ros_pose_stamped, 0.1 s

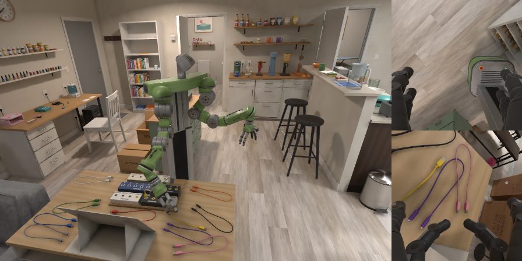R 591 -486 938, 60 15 -78, 78 -31 54, 126, tips 18 -84 142, 18 82 143, -18 18 147, -18 -18 147. L 362 385 942, 0 0 -100, 0 -100 0, 126, tips 18 74 147, 18 -74 147, -18 -74 147, -18 74 147. Base. Camera 1344 -870 1775, -73 54 -43, 61 79 -4
right_pose: {position: {x: 0.5905, y: -0.4862, z: 0.9385}, orientation: {x: 0.752, y: 0.571, z: 0.302, w: 0.128}}
right_gripper: {position: 0.1261}
right_thumb: {thumb_x: 0.0184, thumb_y: -0.0838, thumb_z: 0.1424}
right_index: {index_x: 0.0184, index_y: 0.0825, index_z: 0.1428}
right_middle: {middle_x: -0.0184, middle_y: 0.0182, middle_z: 0.1468}
right_ring: {ring_x: -0.0184, ring_y: -0.0183, ring_z: 0.1468}
left_pose: {position: {x: 0.3623, y: 0.3850, z: 0.9419}, orientation: {x: -1.000, y: 0.000, z: 0.001, w: 0.000}}
left_gripper: {position: 0.1261}
left_thumb: {thumb_x: 0.0184, thumb_y: 0.0740, thumb_z: 0.1466}
left_index: {index_x: 0.0184, index_y: -0.0741, index_z: 0.1465}
left_middle: {middle_x: -0.0184, middle_y: -0.0741, middle_z: 0.1465}
left_ring: {ring_x: -0.0184, ring_y: 0.0741, ring_z: 0.1465}
base: {forward: 0.0000, left: 0.0000, turn_left: 0.000}

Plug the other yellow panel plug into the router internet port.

right_pose: {position: {x: 0.6147, y: -0.4397, z: 0.9179}, orientation: {x: 0.784, y: 0.470, z: 0.403, w: 0.046}}
right_thumb: {thumb_x: 0.0184, thumb_y: -0.0828, thumb_z: 0.1424}
right_index: {index_x: 0.0184, index_y: 0.0828, index_z: 0.1427}
right_middle: {middle_x: -0.0184, middle_y: 0.0181, middle_z: 0.1468}
right_ring: {ring_x: -0.0184, ring_y: -0.0189, ring_z: 0.1462}
left_pose: {position: {x: 0.3623, y: 0.3848, z: 0.9420}, orientation: {x: -1.000, y: 0.000, z: 0.001, w: 0.001}}
base: {forward: 0.0000, left: -0.0001, turn_left: 0.000}
